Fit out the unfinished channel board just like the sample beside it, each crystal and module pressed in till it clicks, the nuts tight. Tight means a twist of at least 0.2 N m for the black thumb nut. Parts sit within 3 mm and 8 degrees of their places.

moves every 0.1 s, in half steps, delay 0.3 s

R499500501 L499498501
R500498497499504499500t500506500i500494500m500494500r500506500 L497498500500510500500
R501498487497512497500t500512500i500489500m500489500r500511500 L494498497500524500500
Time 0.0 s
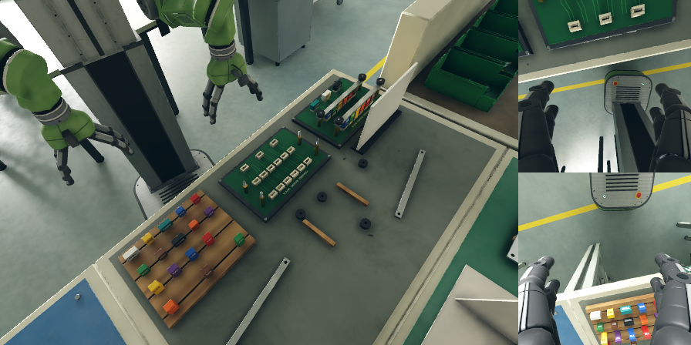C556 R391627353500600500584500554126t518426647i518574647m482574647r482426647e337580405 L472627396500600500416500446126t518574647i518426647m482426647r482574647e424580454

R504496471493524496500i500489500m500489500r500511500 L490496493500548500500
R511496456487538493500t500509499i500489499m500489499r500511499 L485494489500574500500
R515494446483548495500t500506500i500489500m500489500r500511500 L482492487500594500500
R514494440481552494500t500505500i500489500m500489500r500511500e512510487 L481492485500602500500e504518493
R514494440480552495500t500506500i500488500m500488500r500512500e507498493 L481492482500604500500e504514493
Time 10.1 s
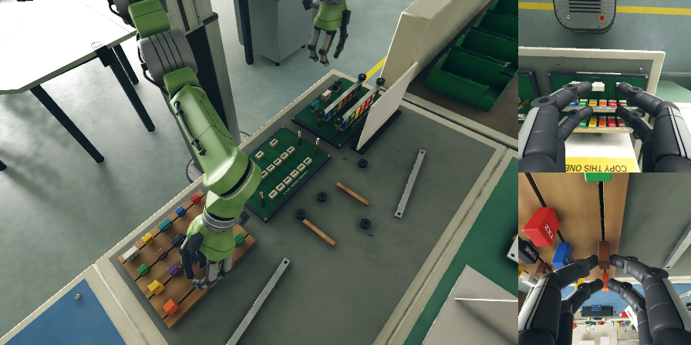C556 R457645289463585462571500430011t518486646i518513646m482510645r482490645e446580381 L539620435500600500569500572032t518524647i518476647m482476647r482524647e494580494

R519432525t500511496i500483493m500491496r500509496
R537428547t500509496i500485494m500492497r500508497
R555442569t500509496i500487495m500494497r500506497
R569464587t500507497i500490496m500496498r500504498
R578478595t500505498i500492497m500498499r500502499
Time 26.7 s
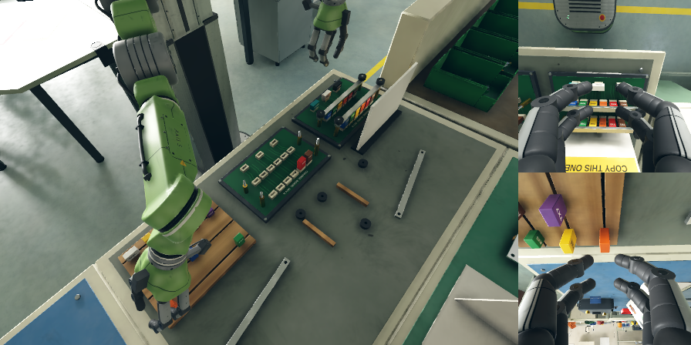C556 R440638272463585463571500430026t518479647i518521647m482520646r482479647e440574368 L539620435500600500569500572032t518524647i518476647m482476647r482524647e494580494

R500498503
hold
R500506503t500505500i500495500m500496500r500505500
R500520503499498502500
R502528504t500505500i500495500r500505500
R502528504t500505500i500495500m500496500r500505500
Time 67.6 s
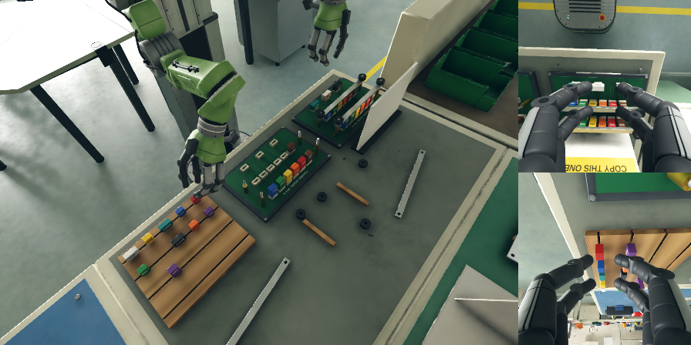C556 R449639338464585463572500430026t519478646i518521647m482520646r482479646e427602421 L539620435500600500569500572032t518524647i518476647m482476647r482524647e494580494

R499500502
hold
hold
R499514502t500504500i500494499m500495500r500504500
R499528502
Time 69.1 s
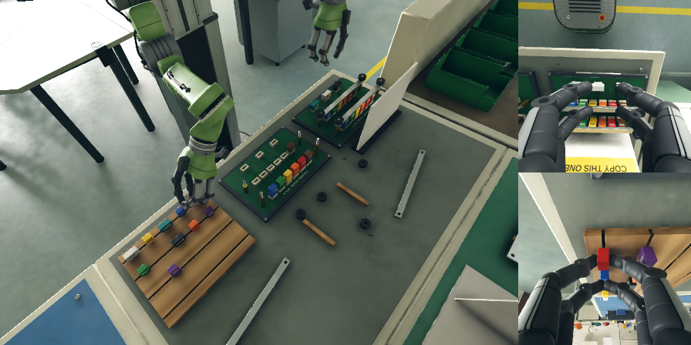C556 R444648335463585462572500431008t519487646i518511645m482504643r482494643e425604423 L540620435500600500569500572032t518524647i518476647m482476647r482524647e494580494

R584462548t500514494i500479490m500487493r500514493
R600476558t500513494i500480491m500488494r500512494
R607486561t500512495i500481492m500489495r500511495
R610488561i500483493m500490496r500510496
R611490562t500511496m500491496r500509496
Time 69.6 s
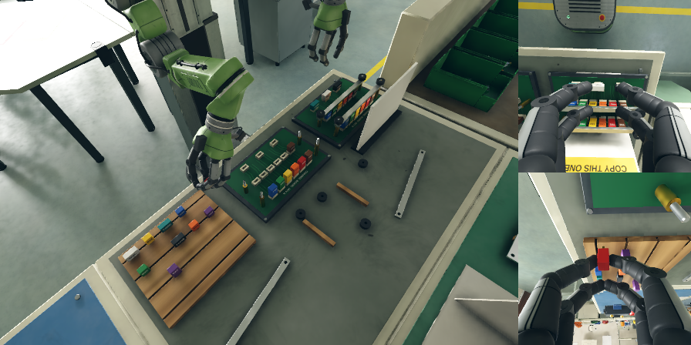C556 R455639341464585461572500431008t518487646i518511646m482505643r482494643e428602421 L539620435500600500569500572032t518524647i518476647m482476647r482524647e494580493

R610492564t500510496i500485494m500492497r500508497
R607494561t500509497i499487495m500494498r500506498
R600500558t500507497i499490496m500496498r500504498
R581512549t500506498i499492497m500499499r500502499
R561522535t500504498i499494498m500501500r500499500
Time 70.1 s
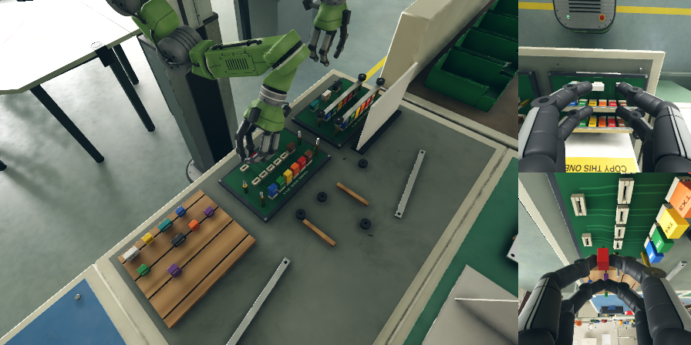C556 R486636358463584461572500431009t518486646i518511646m482505644r482493644e441599418 L540620435500600500569500572032t518524647i518476647m482476647r482524647e494580493

R532524520t500503499i499496499m500502501r500498501
R511520509i499496499m500502501
R499512502t500505498i499494498m500499500r500501500
Ri499494497
Rt500504499i499494498m500499500r500501500
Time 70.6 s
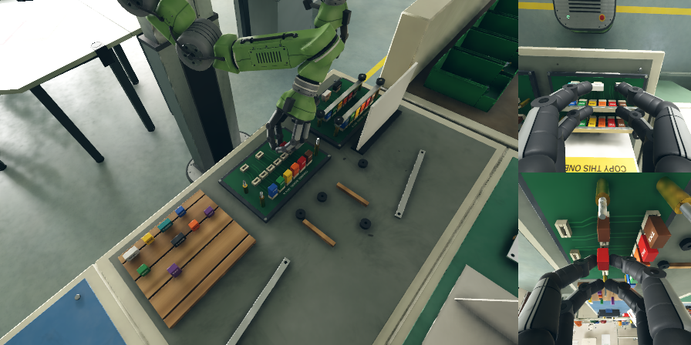C556 R503640368462584462572500431010t518486646i518512647m482507645r482492645e454595417 L540620435500600500569500572032t518524647i518476647m482476647r482524647e494580494

Rt500503499i499495498m500501500r500499500
R497500500t500506498i499491497m500497499r500503499
R498508499498502499500t500516493i499478489m500484491r500516491
R497514498t500525486i499465478m500471481r500529481
R497518498t500529483i499460473m500468477r500532477
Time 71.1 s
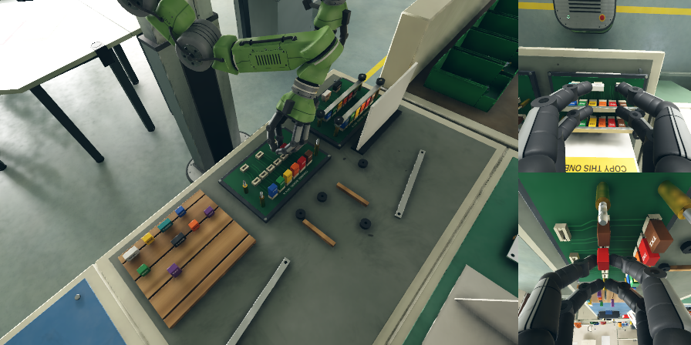C556 R503642368463585462572500431010t518486647i518512647m482507645r482492645e454596418 L540620435500600500569500572032t518524647i518476647m482476647r482524647e494580494

R497516500i499461474r500531479
R499516502t500529483i499459471m500467477r500533477
R499518502t500530482i499458470m500467475r500534476
R498518503i499458470
R496522502
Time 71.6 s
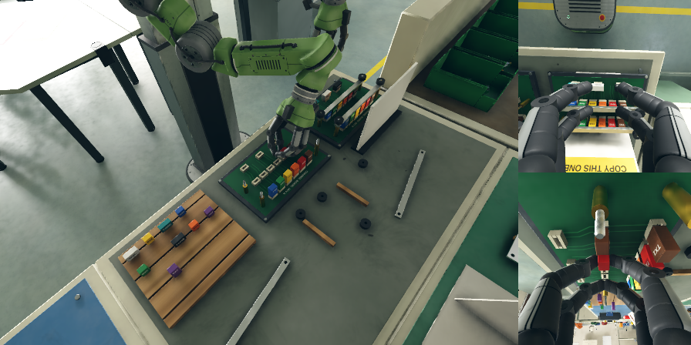C556 R503645367463585462571499430007t518488646i518511646m482504643r482494643e454597417 L540620435500600500569500572032t518524647i518476647m482476647r482524647e494580494

R497522500i500457469m500466475r500534475
R497518500t501531481m500465474r500535474
R497504500502500501500i500456468m500465473r500536473
R497492500t501532480i500456467
R497490500
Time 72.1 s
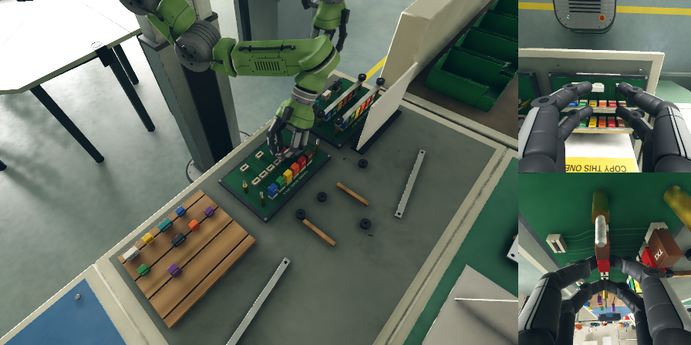C556 R503647367464585461571498430007t518488645i518511645m482504643r482495643e454597417 L539620436500600500569500572032t518524647i518476647m482476647r482524647e494580493

hold
hold
Rt500531481i500457468r500535474
Rt500524487i500465478m500473482r500528482
R499496502t500509496i500487494m500490495r500510495
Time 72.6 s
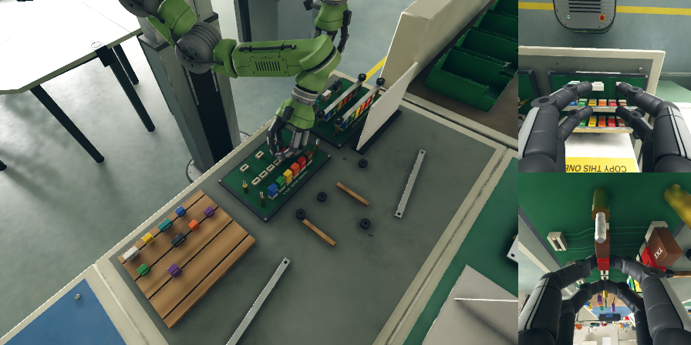C556 R503646367463585462572500430007t519488645i518511646m482504643r482495643e453597418 L540620435500600500569500572032t518524647i518476647m482476647r482524647e494580493

R499498502t500499500i500500501m500500501r500500501
Rt500499500i500501500m500501500r500499500
R499498502t500499500i500502500m500501500r500499500
R497496500t500499499i500502499m500501499r500499499
R497494500t500495499i500506499m500507500r500493500
R499484502t500493500i500507500m500511502r500490502
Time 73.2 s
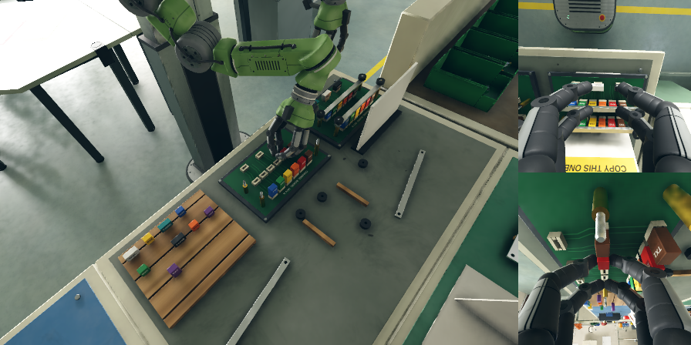C556 R503646367464585461572499430012t519485646i518513647m482506644r482492644e453597418 L540620436500600500569500572032t518524647i518476647m482476647r482524647e494580494

R496470499m500512502r500490502
R481450488t500498501m500509502r500493502
R462438470r500496501
R438452449m500503501r500497501
R419474431
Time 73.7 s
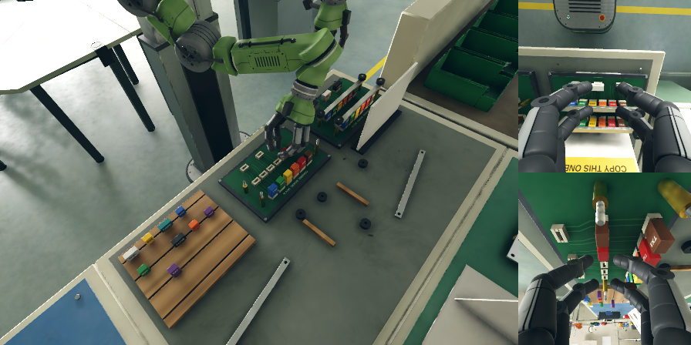C556 R502641367464585462572499430025t519478646i518520646m482517645r482483645e453596418 L540620435500600500569500572032t518524647i518476647m482476647r482524647e494580494

R409492421
R406500419
R406504419
R405506420
R405504420499500502500
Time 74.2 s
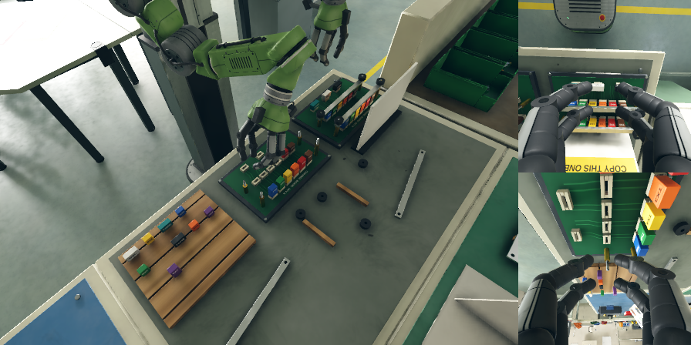C556 R484633351464585462572499430025t519479646i518520646m482520646r482480646e445597415 L540620435500600500569500572032t518524647i518476647m482476647r482524647e494580494

R406504422
R409508421499500502500
R416514426
R428522439
R446528455
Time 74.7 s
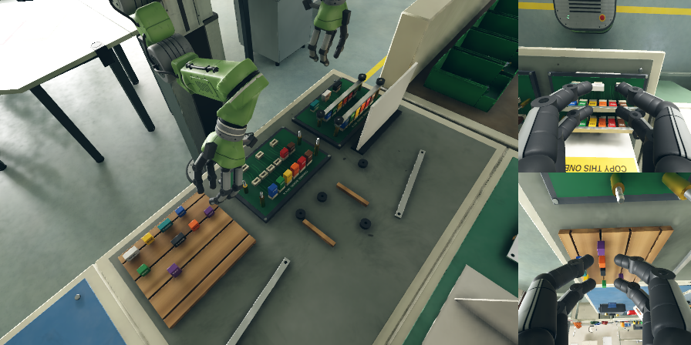C556 R460634330464585462571500430025t519479646i518520646m482520646r482479646e436600412 L540620435500600500569500572032t518524647i518476647m482476647r482524647e494580494

R469528475
R487522490
R498510499
hold
hold
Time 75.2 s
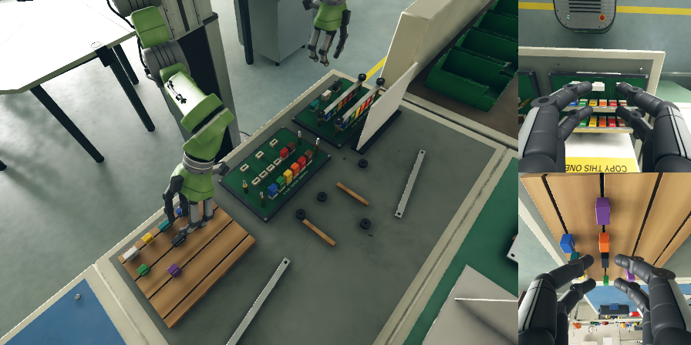C556 R446641317463585463571500430025t519479646i518520646m482520646r482479646e433600407 L539620435500600500569500572032t518524647i518476647m482476647r482524647e494580494

hold
hold
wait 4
R499512504t500504500i500496500m500495500r500505500
R499526504500498503500
R499530502t500504500i500495500
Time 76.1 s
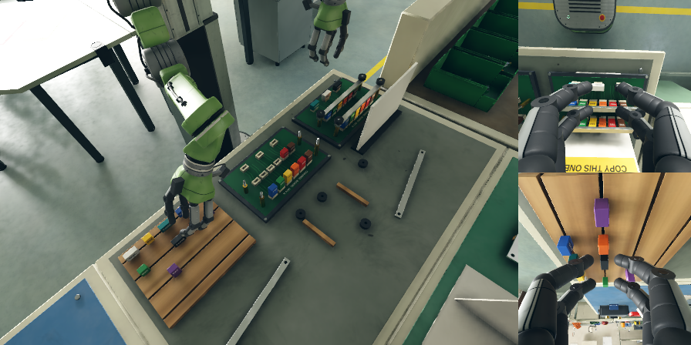C556 R446642317463585462571500430025t519479646i518520646m482520646r482479646e432600407 L539620435500600500569500572032t518524647i518476647m482476647r482524647e494580494

R500524500500500500500t500504500i500495500m500495500r500505500
R499516504t500503499i500496499m500496499r500504499
Rt500514494i500480491m500480491r500520491
Rt500501500i500499500m500499500r500502500
R499496502t500510496i500485494m500487494r500513494
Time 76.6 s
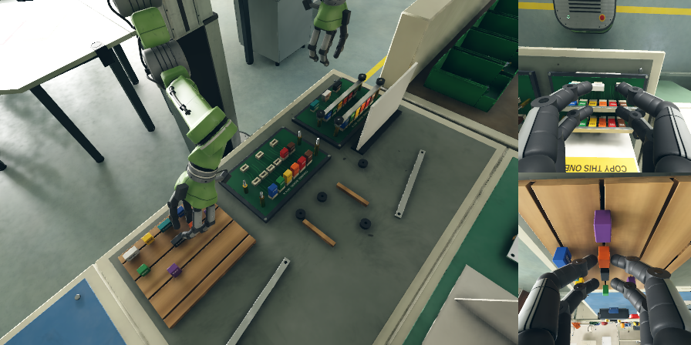C556 R446648317462585462572501430016t519484646i518516646m482516646r482484646e432601408 L540620435500600500569500572032t518524647i518476647m482476647r482524647e494580494

R499484502t500520491i500472485m500478488r500522488
R502468504t500525487i500465479m500471481r500529481
R516446515t500521489i500470483m500476486r500524486
R534434532t500518491i500473486m500480489r500520489
R557440550t499515493i500477489m500484492r500516492
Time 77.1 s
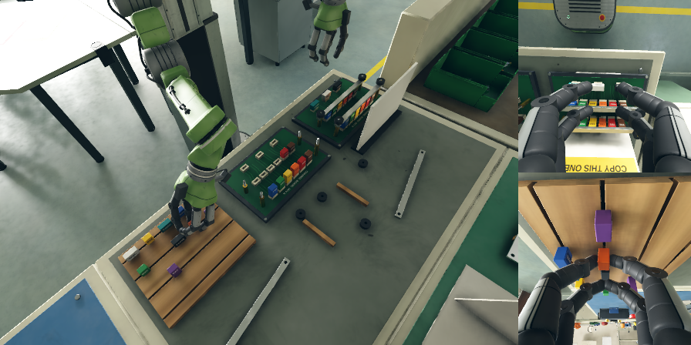C556 R446646317463585462572500430008t519488645i518512645m482505643r482495643e432601408 L540620435500600500569500572032t518524647i518476647m482476647r482524647e494580494

R577458568t499513494i500480490m500486493r500514493
R588474576t500512495i500481492m500488495r500512495
R591484582t500511496i500483493m500490496r500510496
R593488583t500510496i500485494m500491496r500509496
R593488583t500509497i500487495m500493497r500507497
